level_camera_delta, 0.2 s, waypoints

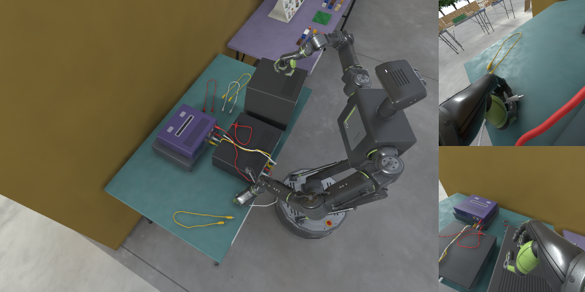R 319 977 1007, -21 91 -37, -87 1 50, 11, tips 17 29 106, 17 66 108, 6 44 74, -10 40 66, -21 39 59. L 102 1395 494, -18 96 22, 76 -1 65, 0, tips 18 -36 105, 20 -57 107, 6 -44 69, -9 -40 61, -21 -39 55. Base. Camera 1391, 0 86 51, 100 0 0

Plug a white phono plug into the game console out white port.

R500500500500500500501t500500500i500500500m500500500r500500500l501500500 L500501500t502485491i502516490m500500497r499500498l500500498 B500500500
